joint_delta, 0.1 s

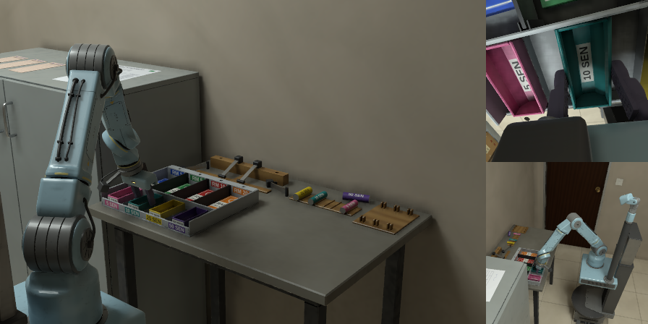R joints -32 37 4 106 -32 31 48, 524 284 38, 26 0 -96, 0 -100 0, 45. Torso joints 445. Base. Camera -616 -1030 724, 73 60 -32, 63 -78 -1

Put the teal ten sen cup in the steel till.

R500501499500500499501510
